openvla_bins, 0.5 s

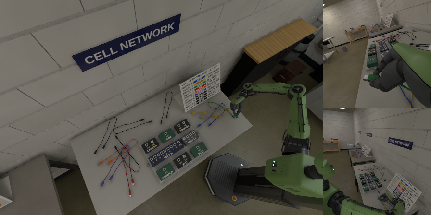R 578 47 1186, 1 98 19, -97 5 -23, 2, tips 17 35 124, 17 59 126, 7 45 63, -10 43 56. Base. Camera 2116, 2 -42 -91

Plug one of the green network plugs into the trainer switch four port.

97 64 65 87 123 184 0 129 132 125 129 124 125 128 128 128 128 128 128 128 128 128
